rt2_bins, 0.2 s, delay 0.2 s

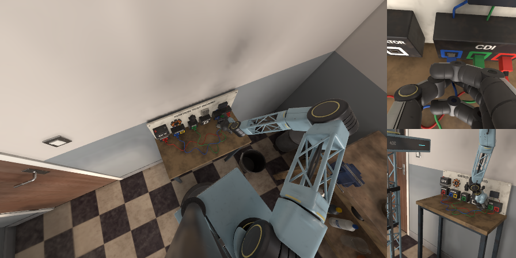R 460 572 58, 10 61 -78, 99 -16 0, 0, tips 0 -11 176, 30 -20 145, 0 11 179, -30 -21 143. Base. Head 56 66. Camera -27 253 1132, 23 34 -91, 83 -56 0

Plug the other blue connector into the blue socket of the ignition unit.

0 129 131 128 128 128 128 255 128 124 129 128 128 128 128 132 129 128 128 128 128 128 128 128 128
